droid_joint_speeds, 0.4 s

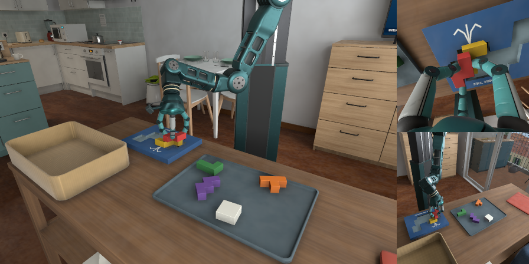R joints 68 20 92 38 -100 108, 297 -371 70, -1 -6 -100, -97 -24 3, 47, tips 0 -13 151, 24 14 154, -48 27 153. Torso joints 695. Base. Camera 1151 -173 475, -90 -10 -42, -10 99 -2

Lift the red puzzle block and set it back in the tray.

[0.00, 0.00, -0.06, -0.01, 0.05, -0.04, 0.78, 0.000, 0.000, 0.000, 0.000, 0.000, 0.000, 0.000, 0.000, 0.000, 0.000, 0.000, 0.000, 0.000]
